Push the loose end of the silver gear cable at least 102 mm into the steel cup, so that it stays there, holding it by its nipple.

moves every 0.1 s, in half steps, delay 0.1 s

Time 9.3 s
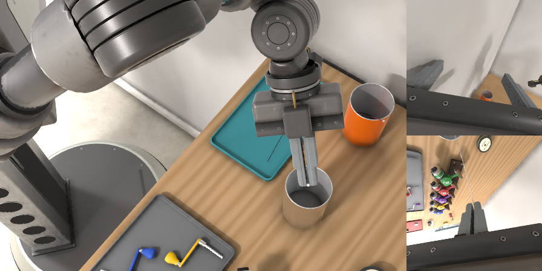C562 R524675325515577438598479498003e478590331 L503635443597507478478496402110e413566476

R502542503
R505570507
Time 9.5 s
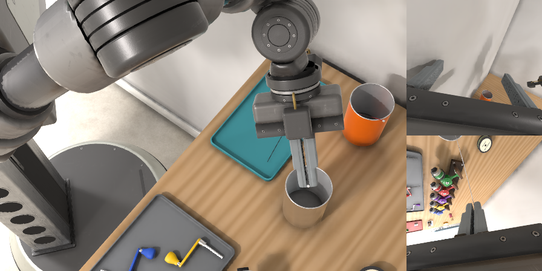C562 R524679325515576437598480498003e481592332 L502635443597507478478496402110e413566476

R505588511499500503500
R505598511
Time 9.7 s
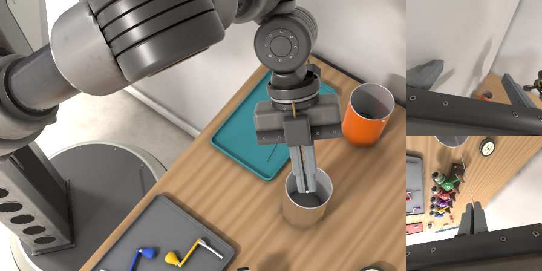C562 R525687326514576437598480498003e485597333 L503635443597507478478496402110e413566476

R505596511500500500500
R504580509
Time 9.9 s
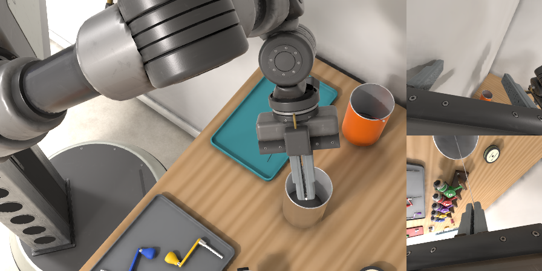C562 R525695327513576437598481498003e488600334 L503635443597507478478496402110e413566476

R501562509
R499542506
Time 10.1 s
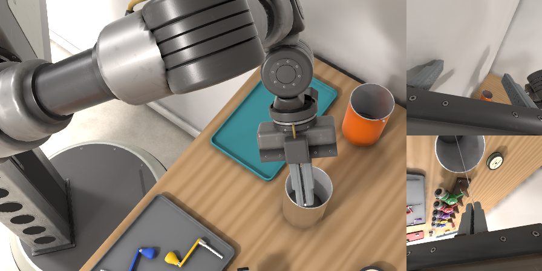C562 R526703328514576437598481498003e492606336 L503635443597507478478496402110e413566476

R501528504
R501514502
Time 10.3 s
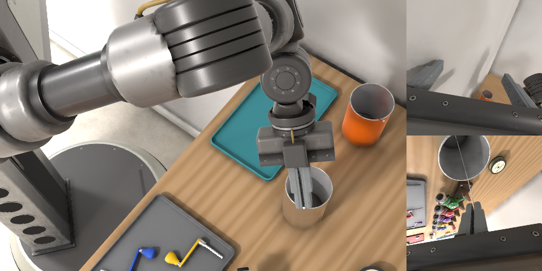C562 R526707328514576437598480498003e495610337 L503635443597507478478496402110e413566476

hold
hold
